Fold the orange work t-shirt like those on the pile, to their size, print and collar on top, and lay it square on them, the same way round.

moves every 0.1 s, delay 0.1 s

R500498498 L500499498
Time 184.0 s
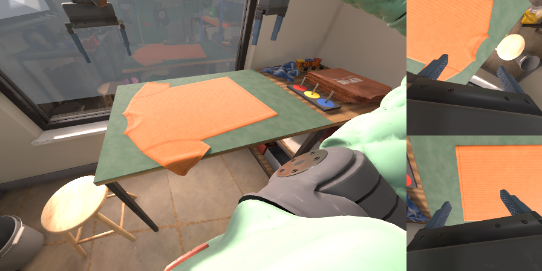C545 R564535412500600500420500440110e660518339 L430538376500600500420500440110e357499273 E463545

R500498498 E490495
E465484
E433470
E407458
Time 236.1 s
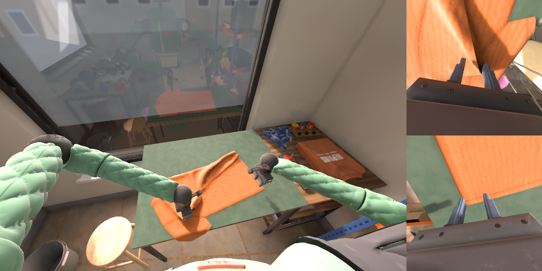C544 R591707360500600500467500594040e675623272 L482711317500600500533500406038e373593327 E488543

R505501489 L508493476
R503502491 L507496478
R502502492 L506497480500500500504
R502501494 L505499483
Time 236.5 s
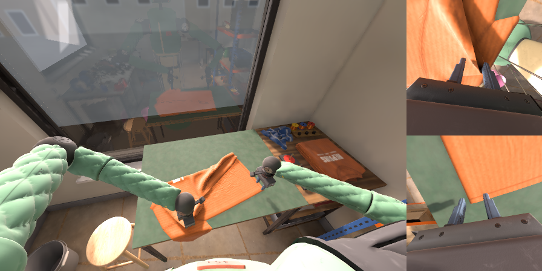C544 R593709356500600500467500594040e678619269 L486709308500600500533500406038e375596328 E488543

R501501495 L505501484
L503501489
hold
hold
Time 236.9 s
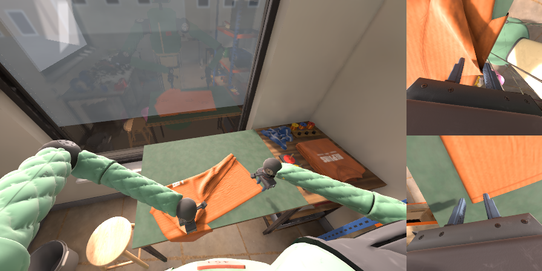C543 R593709355500600500467500594040e678619269 L488709303500600500533500406042e377600327 E488543

R500499499
hold
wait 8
L499501499
L498503499e504498503
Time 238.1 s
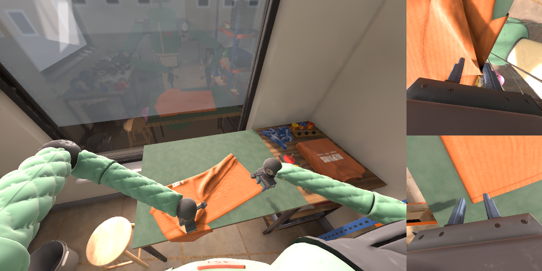C543 R593710355500600500467500594040e678619269 L488709303500600500533500406042e377600327 E488543

L498506498e504499503
L498508498e502502501
L497510499e501506498
L496511499
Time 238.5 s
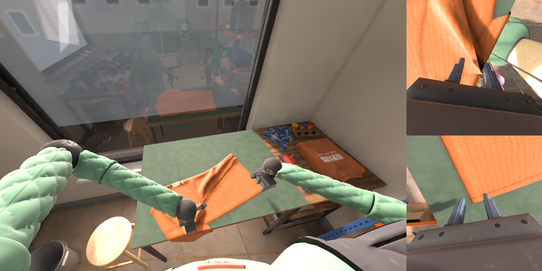C543 R593710355500600500467500594040e678618269 L487712303500600500533500406042e378600327 E488543

L496511499
L497510498
L498507498
L499504499500500500494
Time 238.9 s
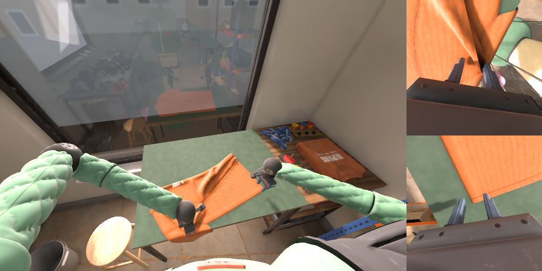C543 R593709355500600500467500594040e679618269 L486717303500600500533500406042e377603326 E488543

L499501501
L498500502500500500490
L498499502500500500490
L498499502500500500491
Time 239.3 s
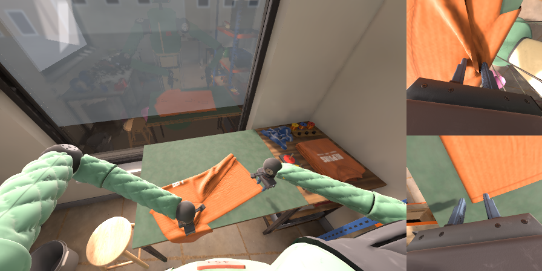C543 R593710355500600500467500594040e678618269 L486718304500600500533500406032e377604326 E488543

L498499502
L498499502500500500495
L498499502
L498499502500500500494
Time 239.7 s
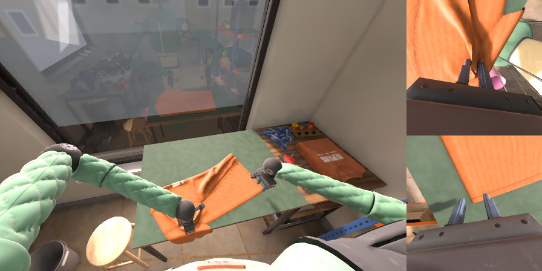C543 R593709355500600500467500594040e679618269 L485718305500600500533500406018e377603326 E488543

hold
L499499501501500500496
L499499502
L498499502500500500495
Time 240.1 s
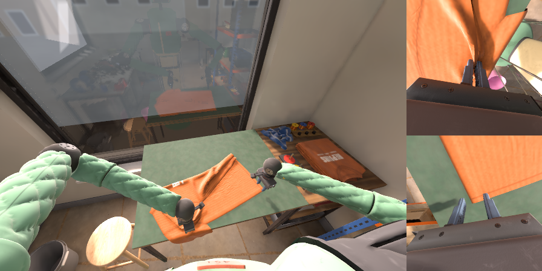C543 R593709355500600500467500594040e679618269 L485718306500600500533500406007e376603326 E488543

L498499502
L498499502
hold
hold
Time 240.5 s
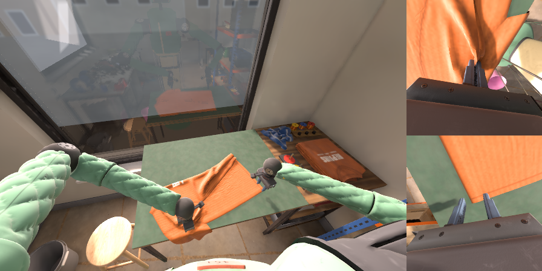C543 R593709355500600500467500594040e679618269 L484718307500600500533500406003e376602326 E488543

hold
hold
hold
hold
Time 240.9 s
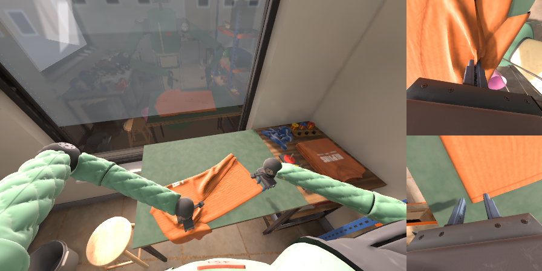C543 R593709355500600500467500594040e679618269 L484718308500600500533500406003e376602326 E488543

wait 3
R498496501 L499494499
R497495503 L499488499e501490505
R497493505 L499483499
R497493506 L499481500
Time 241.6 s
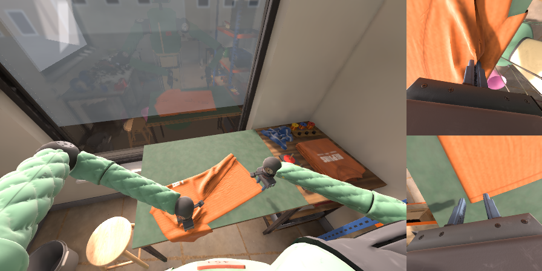C543 R593709356500600500467500594040e678619269 L484715308500600500533500406003e376600326 E488543

R497492507 L498480501
R496492507 L498478502
R496492508 L497476503
R496492508e492511506 L497476504e497480506
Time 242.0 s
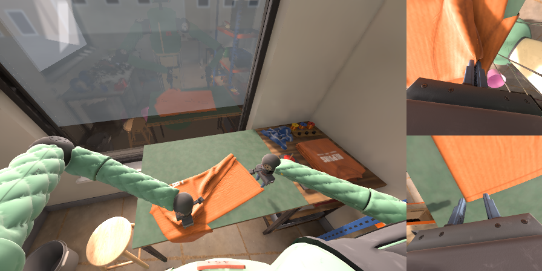C544 R592706359500600500467500594040e677620271 L484707309500600500533500406003e374595327 E488543

R496491510 L497474506e497477506
R496491511 L496473509e496476505
R496490512 L495472510
R494491512 L494471512
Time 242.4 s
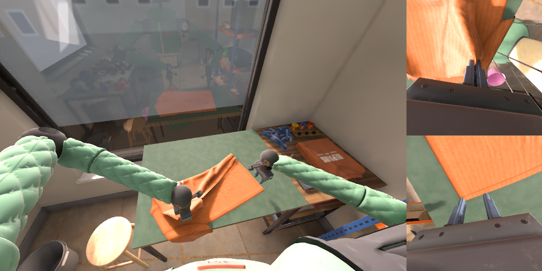C544 R590703364500600500467500594040e675622273 L483696312500600500533500406003e371587328 E488543

R494490514 L493471515
R494490514 L492470518
R494490514 L491471520e492471500
R493491515 L490471522e492468500
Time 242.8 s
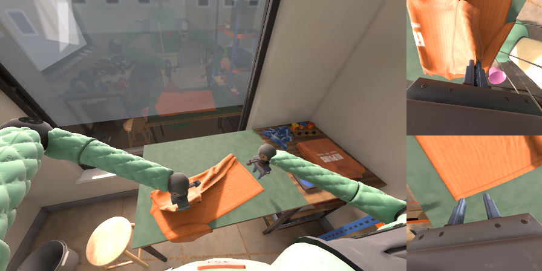C544 R588699370500600500467500594040e673624277 L480684319500600500533500406003e367576328 E488543

R493491516 L490471525
R493491517 L489473527
R493490518 L487474531
R493490519 L486476533
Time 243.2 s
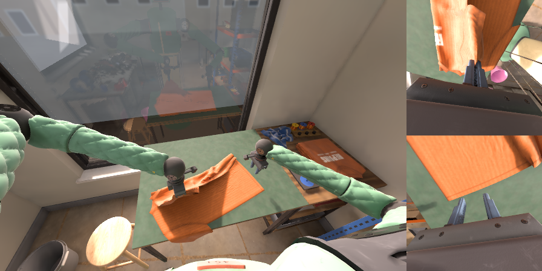C544 R585696377500600500467500594040e669627282 L476673330500600500533500406003e363564327 E488543

R492491519 L486477535e493477496
R492492519 L486480536e497479498
R492492520 L485482538
R492493521e480513519 L484484541
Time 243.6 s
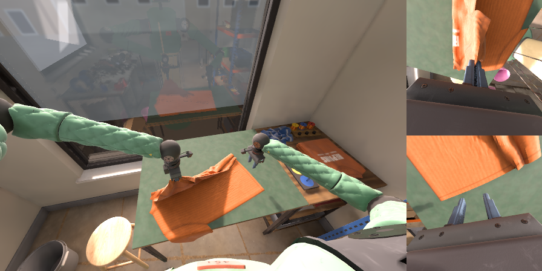C544 R583694386500600500467500594040e665630288 L470664346500600500533500406003e359555324 E488543

R492493521 L484488541
R491493522 L483490543
R492494521 L483493542e503498502
R492494521 L483496542e505499504
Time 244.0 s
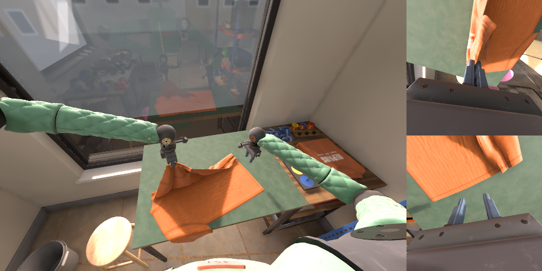C544 R580691395500600500467500594040e659634295 L464660363500600499533499406003e357550322 E488543

R491494522 L484499542e507501506
R491494523 L484501542
R491497521e478510522 L484506539
R492496521 L484507538
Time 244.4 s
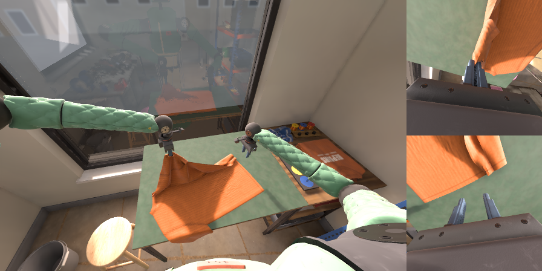C544 R576691405500600500467500594040e652636302 L458661381500600499533499406003e359550323 E488543

R491496522 L485508538
R491495522 L486510536e513511510
R492497521 L487514533
R492498520 L487514531
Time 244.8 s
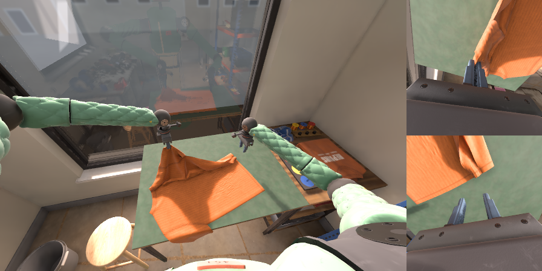C544 R573689414500600500467500594040e646637309 L452665397500600499533499406003e362553325 E488543

R492498519 L489515528
R492497519 L489515527
R492497519 L489517525
R493499517e477504518 L490516523
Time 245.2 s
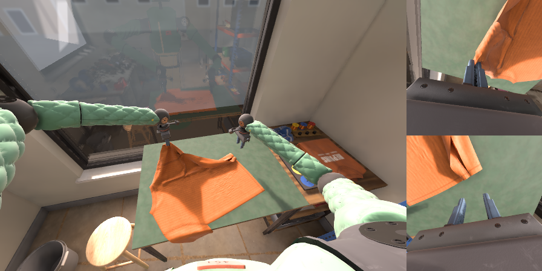C544 R570689423500600500467500594040e640637315 L447672409500600499533499406003e366559328 E488543

R493499516e477504517 L492517519
R493499515e478502517 L492516517
R494498515 L493516516
R494499513 L494515513
